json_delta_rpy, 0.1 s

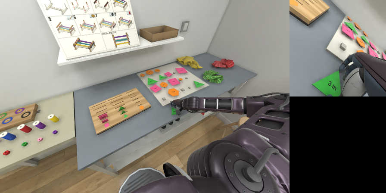R 369 -404 10, 0 0 -100, 99 -16 0, 38, tips 13 4 96, 12 74 97, 5 36 62, -8 33 55, -18 32 50. Base. Head -28 47. Camera 120 -41 564, 60 -32 -73, -47 -88 0

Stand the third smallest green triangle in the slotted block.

{}
